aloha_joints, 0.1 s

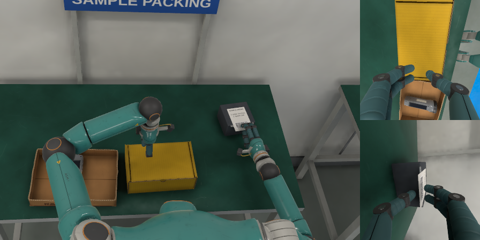R joints 17 37 -7 93 21 -15 16, 612 -347 856, 97 14 -20, 20 2 98, 17, tips 0 -17 145, 12 16 147, -12 17 147. L joints 84 39 -57 97 -101 100 -106, 470 57 958, 5 -2 -100, -100 -2 -5, 23, tips 0 21 145, 12 -19 146, -12 -19 146. Torso joints 472. Base. Camera -393 185 2250, 60 -16 -79, -11 -99 11
[1.466, 0.673, -0.991, 1.697, -1.757, 1.744, -1.859, 0.18, 0.000, 0.021, 0.145, 0.012, -0.019, 0.146, -0.012, -0.019, 0.146, 0.292, 0.646, -0.127, 1.618, 0.375, -0.257, 0.281, 0.13, 0.000, -0.017, 0.145, 0.012, 0.016, 0.147, -0.012, 0.017, 0.147, 0.472, 0.000, 0.000, 0.000]

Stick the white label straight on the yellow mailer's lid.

[1.466, 0.673, -0.991, 1.698, -1.757, 1.744, -1.858, 0.18, 0.000, 0.021, 0.145, 0.012, -0.020, 0.146, -0.012, -0.019, 0.146, 0.301, 0.645, -0.131, 1.609, 0.375, -0.258, 0.280, 0.07, 0.000, -0.014, 0.145, 0.012, 0.012, 0.147, -0.012, 0.012, 0.147, 0.472, 0.000, 0.000, 0.000]
